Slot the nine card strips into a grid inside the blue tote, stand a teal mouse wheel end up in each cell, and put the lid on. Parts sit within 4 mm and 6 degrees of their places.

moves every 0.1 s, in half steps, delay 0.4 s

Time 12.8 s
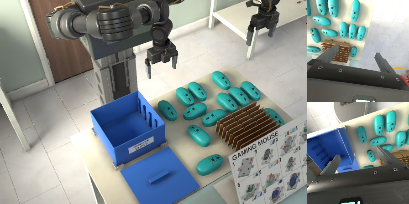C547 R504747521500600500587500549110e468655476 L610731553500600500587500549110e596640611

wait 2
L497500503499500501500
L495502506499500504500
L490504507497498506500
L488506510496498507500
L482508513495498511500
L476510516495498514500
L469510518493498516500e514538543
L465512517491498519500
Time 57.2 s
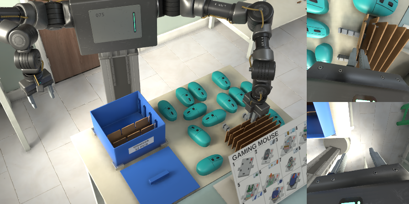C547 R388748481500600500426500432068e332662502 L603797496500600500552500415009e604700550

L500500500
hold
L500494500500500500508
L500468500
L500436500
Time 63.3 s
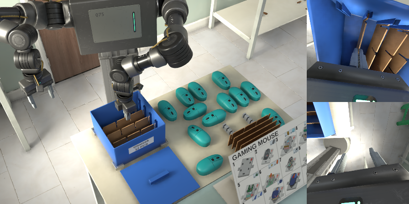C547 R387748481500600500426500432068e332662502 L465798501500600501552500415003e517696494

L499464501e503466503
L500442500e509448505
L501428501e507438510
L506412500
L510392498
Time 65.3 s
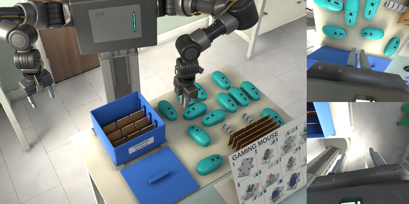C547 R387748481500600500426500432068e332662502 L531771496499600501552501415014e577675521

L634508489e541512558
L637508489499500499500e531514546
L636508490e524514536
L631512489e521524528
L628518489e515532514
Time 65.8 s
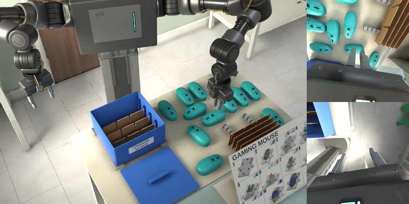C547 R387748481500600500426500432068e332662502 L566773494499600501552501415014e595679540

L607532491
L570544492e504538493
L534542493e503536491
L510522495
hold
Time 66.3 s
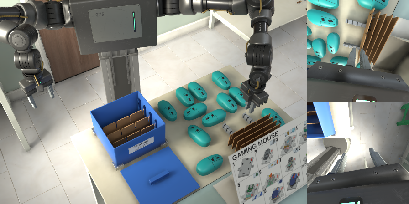C547 R387748481500600500426500432068e332662502 L596776493499600501552501415014e601685549

hold
hold
L500518500
L500536500
L500548500
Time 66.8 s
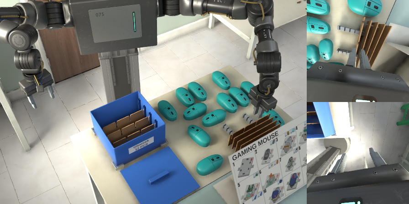C547 R387748481500600500426500432068e332662502 L606783492500600501552501415014e602691548

L500546500e501536496
L499544501e503534500
L499538501e503530500
L500524500e500518497
L500510500500500500497e500504497
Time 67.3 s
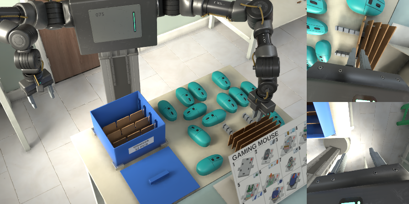C547 R387748481500600500426500432068e332662502 L606790492500600501552501415014e602694547

hold
hold
L500502500500500500497
L500500500
L500500500500500500497
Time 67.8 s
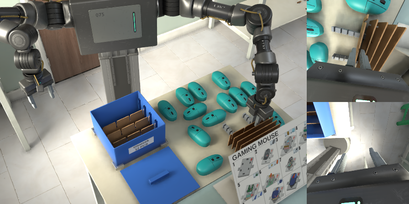C547 R387748481500600500426500432068e332662502 L606797492500600501552501415014e602700546

hold
hold
L500494500
L500466500
L497432500500500500508
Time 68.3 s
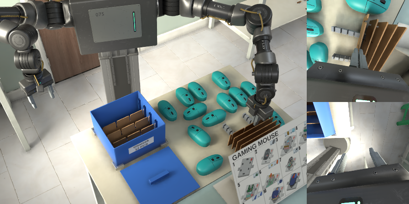C547 R387748481500600500426500432068e332662502 L606797492500600501552501415002e602700546

L494396500
L489378503
L468372502500500500500e495424517
L441380505e488414513
L408406510e483424506
L384434512e479436496
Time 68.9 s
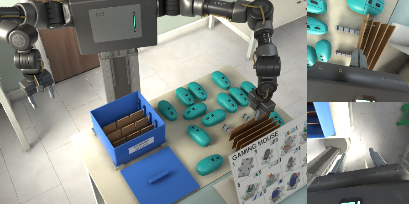C547 R388748480500600500426500432068e332662502 L606788492500600500552500415002e602694548

L370466515e477452484
L363486514501504501500e474468470
L360500514501506501500e470478458
L359504516503508503500e463482449
L359504516502508504500e454482441
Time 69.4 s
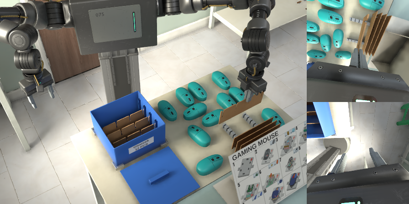C547 R387748481500600500426500432068e332662502 L589759493501600499552499415002e600676551

L356504516500508503500e446482432
L358504514501508501500e434482424
L358504514501508501500e421482420
L358504514501508501500e411484419
L358502514500508503500e404484424
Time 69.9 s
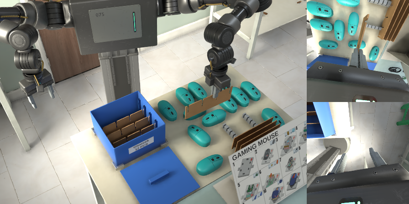C547 R388748481500600500426500432068e332662502 L555758497501600500548500412002e591670541

L358502517500508503500e392488426
L358504517501508501500e382490430
L359504516501508501500e375494437
L360502514501506501500e371496447
L360502514500506503500e369498459
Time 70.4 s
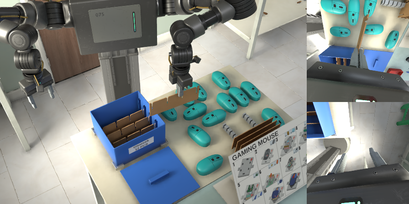C547 R387748481500600500426500432068e332662502 L519758500501600500542500409002e571665521

L362502516499508501500
L373502515499508501500
L394502513500506500500
L438502508
L479500502
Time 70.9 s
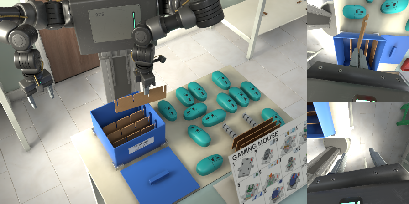C547 R387748480500600500426500432068e332662502 L484759503500600500537500407002e539663506

L501500499
hold
hold
hold
L499518501
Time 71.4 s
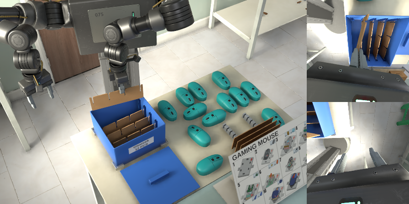C547 R387748481500600500426500432068e332662502 L462760505501600500533500405002e518664503

L499536504
L493540513500488500500
L488532522499476501500
L484526529499470501500
L484524529500472500500e474516495
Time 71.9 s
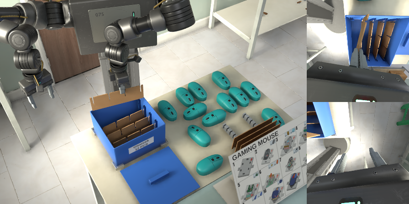C547 R387748481500600500426500432068e332662502 L462761505500600500533500406002e518665502

L489526520501482499500
L497530509500492500500
L501536501
L501542499501500501500
L500544500503500503500
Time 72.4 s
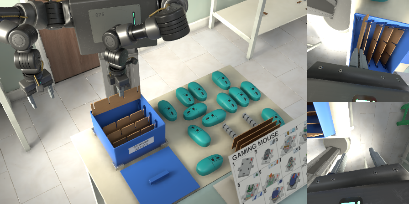C547 R387748481500600500426500432068e332662502 L459769510500600500549500413002e513671500

L499542501506500505500
L499540501512500508500
L499540501519500512500
L501546501516500509508
L501554501e510546493
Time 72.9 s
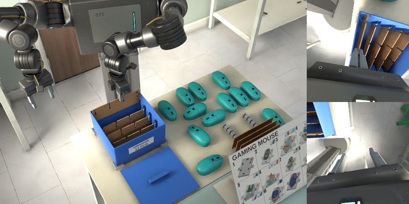C547 R387748481500600500426500432068e332662502 L459777511500600501552501415002e511679497

L501552501501500501508
L500542500
L500532500
L500524500
L500514500
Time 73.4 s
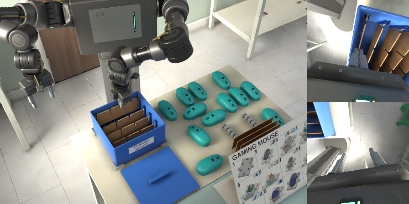C547 R388748481500600500426500432068e332662502 L459790512493599511552514415004e517691495

hold
hold
L501502499500500500510
L503502497500500500505
hold
